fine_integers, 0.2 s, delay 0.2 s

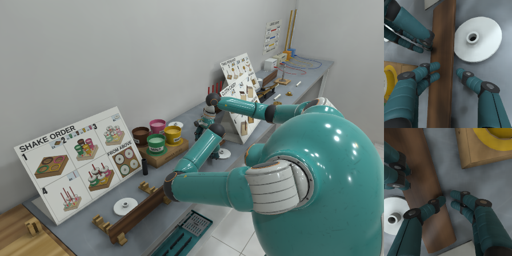R 536 -227 26, 12 20 -97, 97 -25 7, 8, tips 0 -13 145, 12 12 146, -12 13 147. L 461 -163 33, 42 -42 -81, -88 2 -47, 30, tips 0 24 146, 12 -23 147, -12 -23 147. Base. Camera -80 709 722, 52 -71 -48, -81 -59 0
53565,-22659,2560,-23931,-18747,-3311,796,0,-1255,14504,1152,1247,14647,-1152,1255,14691,46131,-16292,3307,-19482,22158,-9629,3046,0,2445,14593,1151,-2296,14707,-1151,-2325,14682,0,0,0

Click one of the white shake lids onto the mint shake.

53577,-22667,2456,-23906,-18723,-3323,1020,0,-1467,14613,1151,1214,14699,-1152,1293,14714,46380,-16308,2978,-19473,22155,-9640,3027,0,2429,14604,1152,-2295,14713,-1152,-2285,14713,-5,-4,0
